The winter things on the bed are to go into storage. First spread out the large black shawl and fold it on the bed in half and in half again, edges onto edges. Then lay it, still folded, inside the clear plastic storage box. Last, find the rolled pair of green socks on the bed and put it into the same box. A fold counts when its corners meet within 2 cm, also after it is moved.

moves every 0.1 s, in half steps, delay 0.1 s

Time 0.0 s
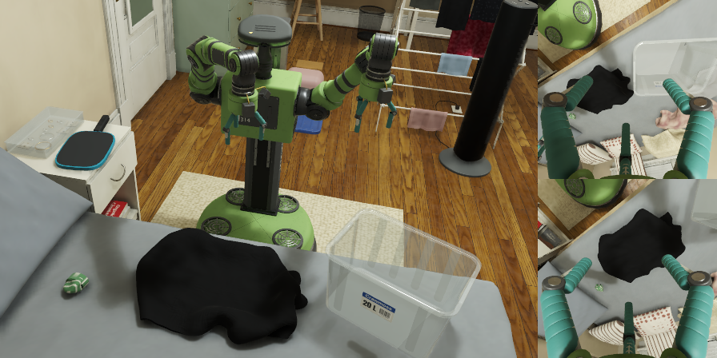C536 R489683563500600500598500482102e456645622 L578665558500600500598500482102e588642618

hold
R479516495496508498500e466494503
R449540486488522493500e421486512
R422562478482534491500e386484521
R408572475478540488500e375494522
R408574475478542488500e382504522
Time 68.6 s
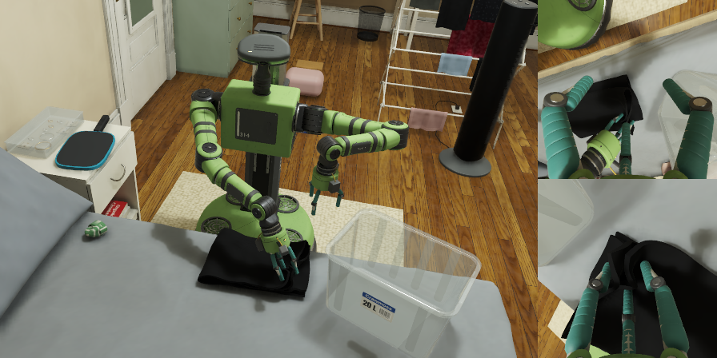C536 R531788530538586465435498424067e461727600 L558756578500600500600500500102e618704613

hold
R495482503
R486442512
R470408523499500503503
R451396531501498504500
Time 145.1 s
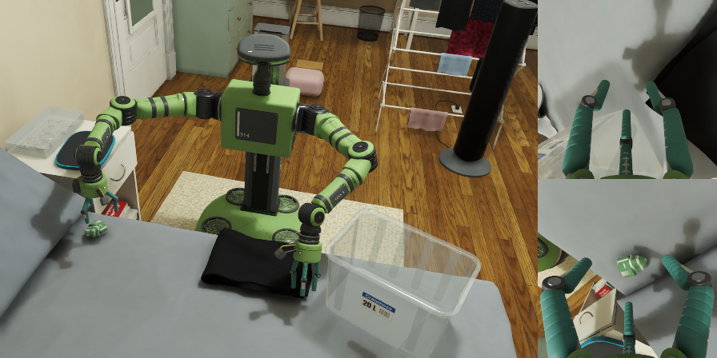C536 R371771573500600500465500406102e382710642 L542779509496589454421526556065e588709586

L506484537511464519507
L506494542512460521500
L507496543510460522507
L506496542512460521500
L504496538511462519500e522494514
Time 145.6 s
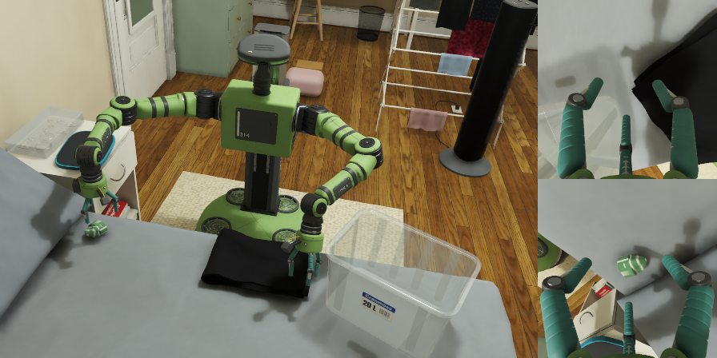C536 R371771573500600500465500406102e382710642 L543777517495591459406509533079e593708590

L503498529508470516500e514490510
L503498522506478513500e514494510
hold
L502500506
hold
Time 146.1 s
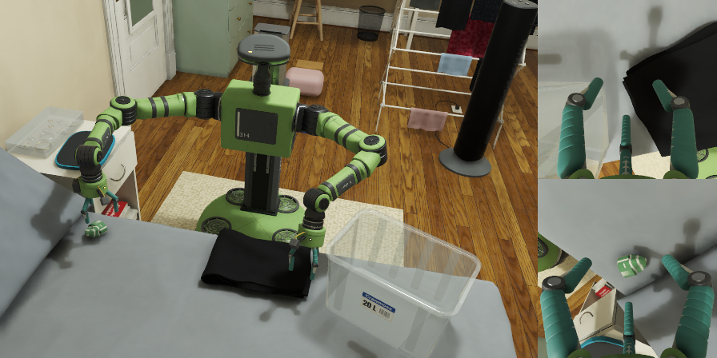C536 R371771573500600500465500406102e382710642 L544776522493592463402500518079e596707591

hold
hold
L512516497498500501481
L525530495496500501460
L537544494494500502500
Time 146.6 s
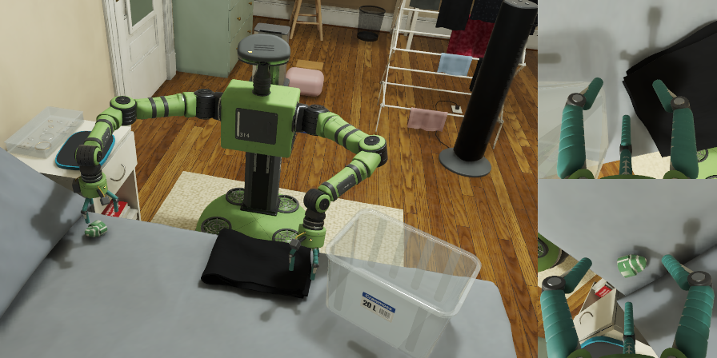C536 R371771573500600500465500406102e382710642 L545778521493592462402500518069e597708592

L539546493493500500460
L537546494494500502473
L534546494494500502487
L527550494494500502500
L518554495
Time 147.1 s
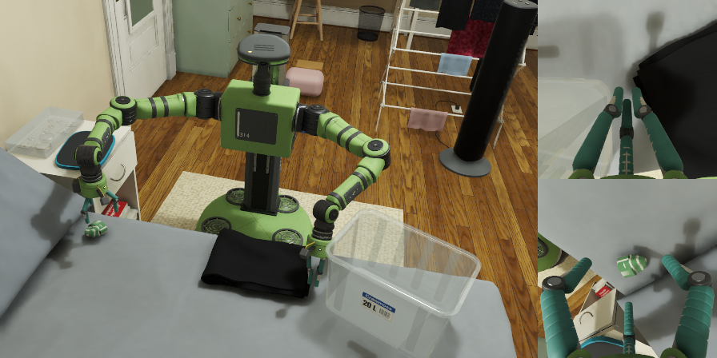C536 R371771573500600500465500406102e382710642 L553788520492590458402499518016e601714594

L509550496
L503542498
L495526496
L486512493
L481502489
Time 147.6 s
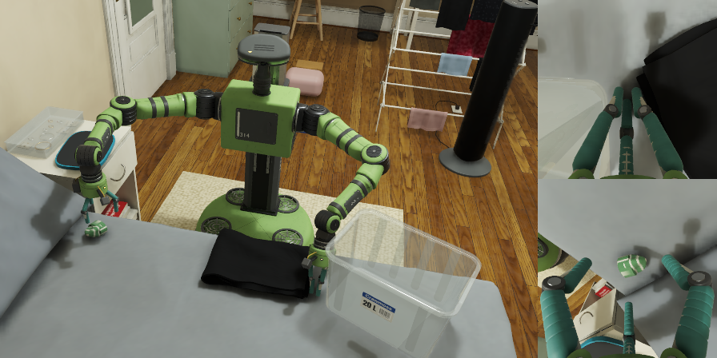C536 R371771573500600500465500406102e382710642 L553796519492590457402500518016e599717593

L479498487
L478498488
L481494489
L493482493e493486493
L503464498500500500505
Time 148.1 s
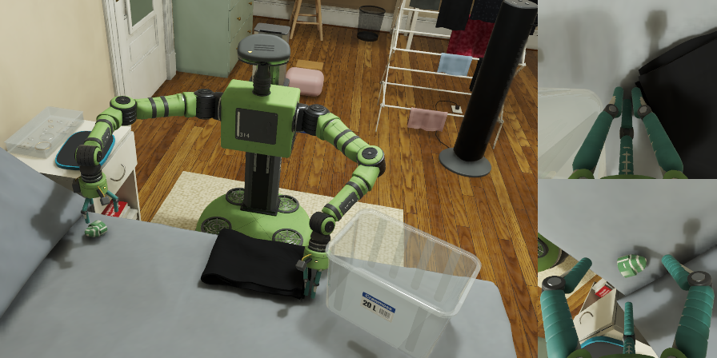C536 R371771573500600500465500406102e382710642 L549795517492590457402500518016e596717591

L511450502
L512444507500500500517
L503444512
L491442518502500499540
L476446526504500499540
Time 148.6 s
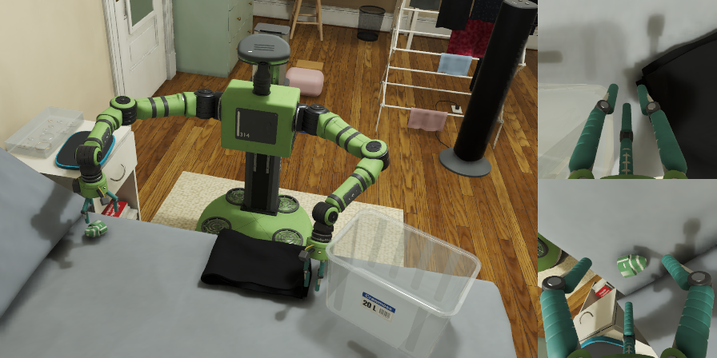C536 R371771573500600500465500406102e382710642 L550784518492590457402500518044e599712593

L467452530504500499540
L467464530504500499524
L471476525504500499500
L482486512
hold
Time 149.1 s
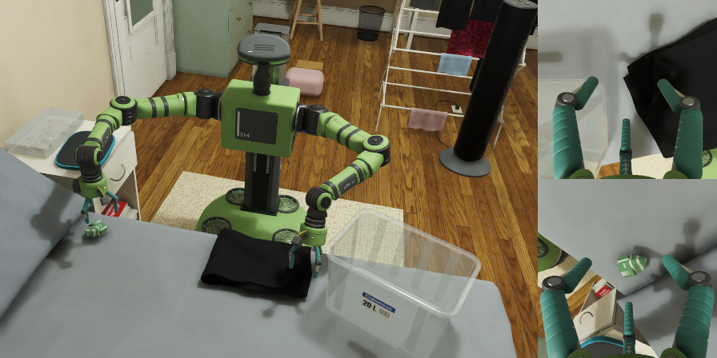C536 R371771573500600500465500406102e382710642 L544776524492591459402500518090e599708593

hold
hold
L498512497515500497486
L495524496528500495473
L493532493540500495500
